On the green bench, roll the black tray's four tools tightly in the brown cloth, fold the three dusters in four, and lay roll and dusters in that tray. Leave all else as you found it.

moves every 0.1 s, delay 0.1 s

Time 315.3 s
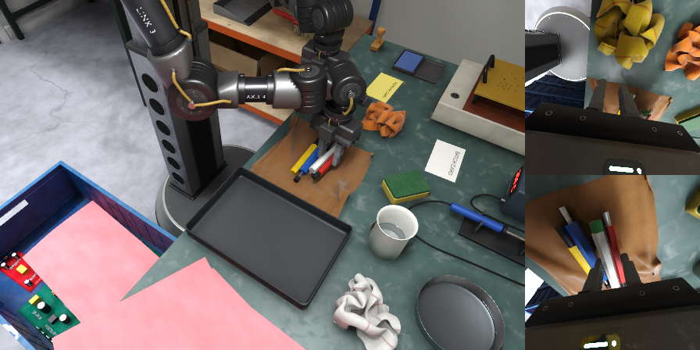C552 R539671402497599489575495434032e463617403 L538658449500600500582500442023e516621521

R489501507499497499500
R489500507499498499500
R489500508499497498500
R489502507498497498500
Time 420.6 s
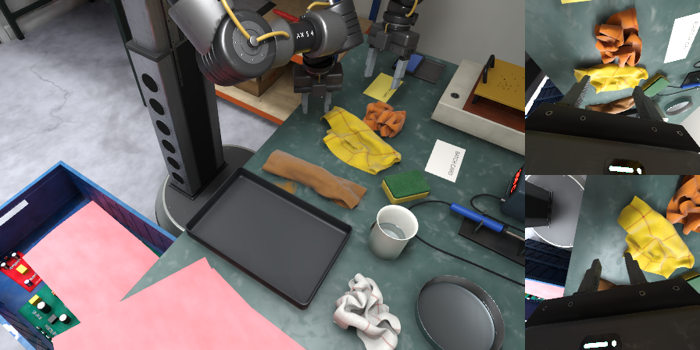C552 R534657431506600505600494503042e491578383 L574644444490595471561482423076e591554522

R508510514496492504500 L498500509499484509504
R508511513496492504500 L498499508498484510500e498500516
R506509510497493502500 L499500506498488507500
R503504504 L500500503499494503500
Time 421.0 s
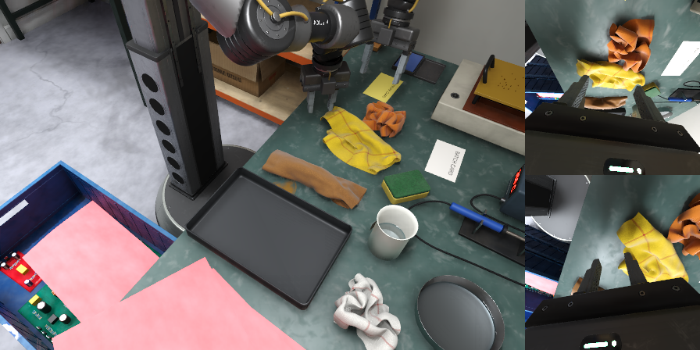C552 R538662437500600500599500515042e498575394 L574644448485593465579490440080e590554528

hold
hold
L499500500
hold
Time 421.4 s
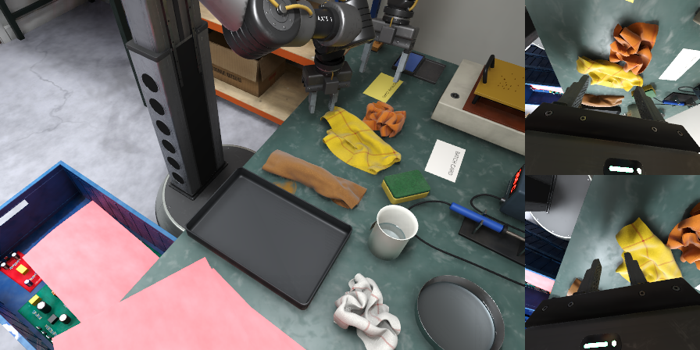C552 R538663437500600500599500517042e498575394 L574644448485592464581491442080e590554529

hold
R500500501
hold
R501502502502503500500
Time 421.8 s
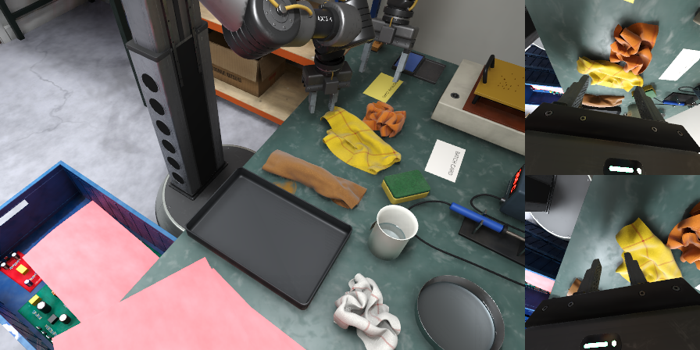C552 R538663437500600500599500517042e498575394 L574644448485592464581491442080e590554529

R504505507505508500500
R507508510507511500500
R507508511507513500500
R506508510507513500500
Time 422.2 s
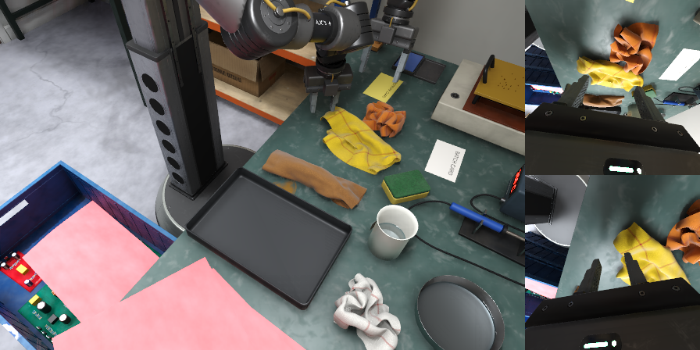C552 R540665440501600507600499505042e496577395 L574644448485592465581491442080e590554529

R505509509507513500500
R505509507507513500500
R503508505507513500500
R502509503506510499500
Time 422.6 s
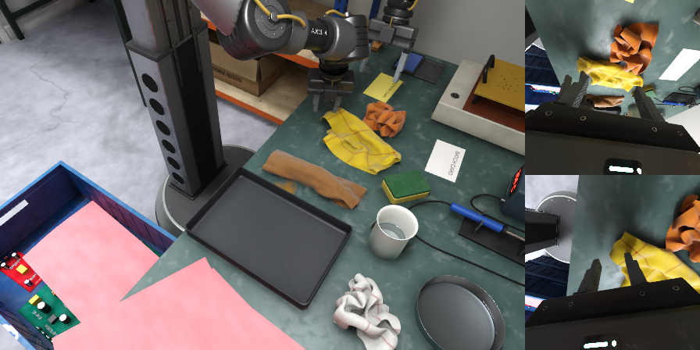C552 R542669444502599515599500488042e495579396 L574644448485592465581491442080e590554529

R501509501
R500509500
R499509500500500500500
R499510500
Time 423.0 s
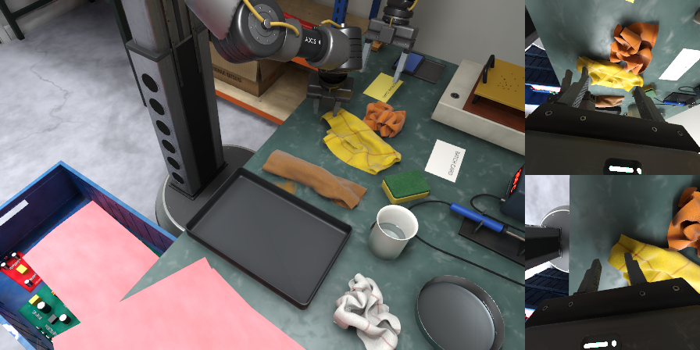C552 R543672444505598520598500479042e492580396 L573644448485592465581491442080e590554529

R500510500
R500510500
R500510500
R501508500500500500496
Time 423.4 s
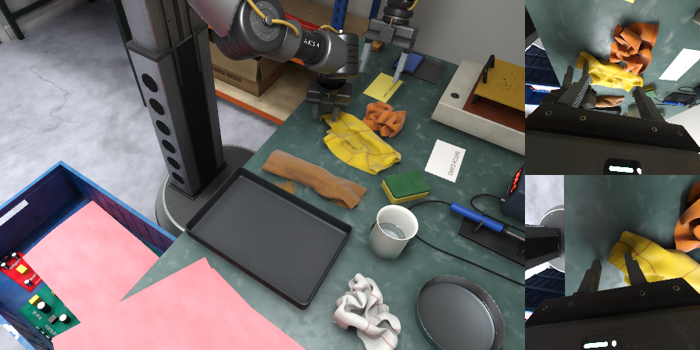C552 R543677444504598520598500479042e493581399 L574644448485592465581491442080e590554529

R502504500
R503502499500500500493
R502502499500500500494
R502502499500500500493
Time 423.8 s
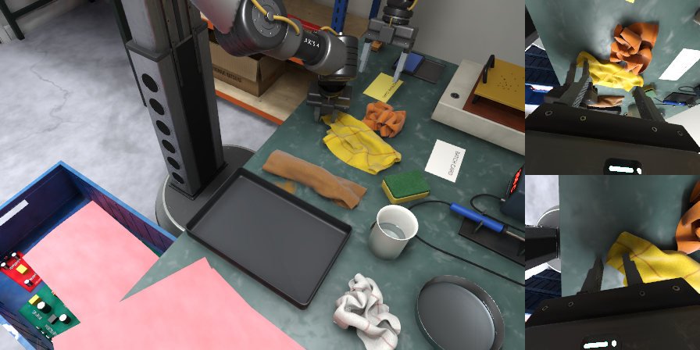C552 R544679444505598520598500479032e494580401 L573644448485592465581491442080e590554529

R502502499
R502501499500500501495
R503501499
R502502499
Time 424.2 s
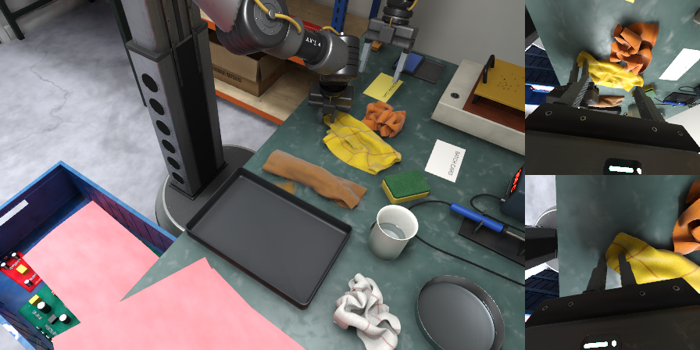C552 R545679444505598520598500479022e495579402 L573644448485592465581491442080e590555529

Re507495501
hold
R502502499500500500495e507494501
R503501499e505496503
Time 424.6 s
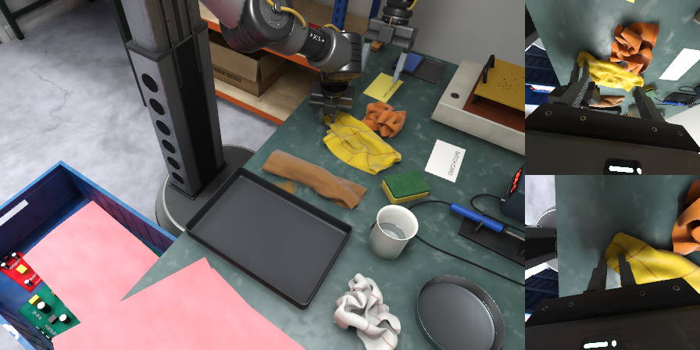C552 R545679444505598520598500479017e497578402 L573644448485592465581491442080e590555529

R502501499500500501495e502498504
Re501500504
R500502499500500500497
hold
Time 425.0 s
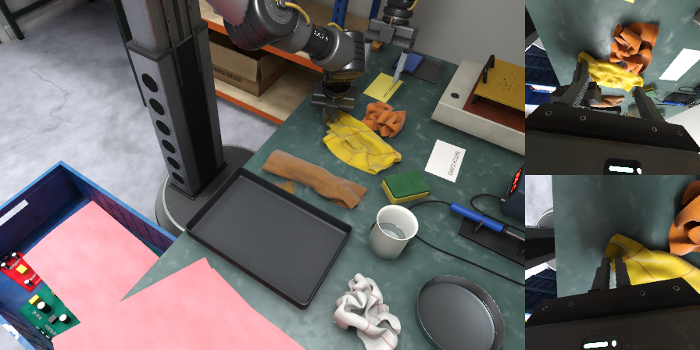C552 R546679444504598520598500479007e498577403 L573644448485592465581491442080e590555529

hold
R499502499500500501497
hold
hold
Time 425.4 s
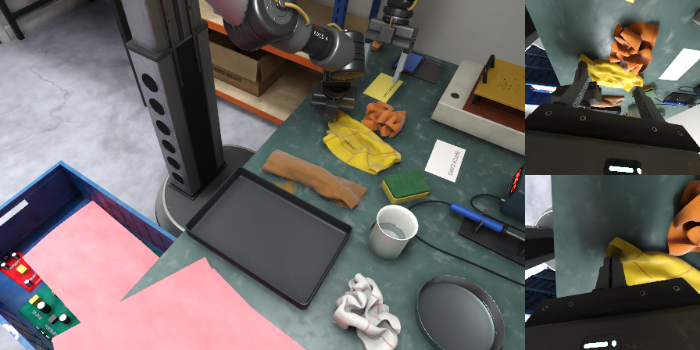C552 R546679444504598520598500479002e498577403 L573644448485592465581491442080e590555529

hold
R498502500500500500497
hold
hold
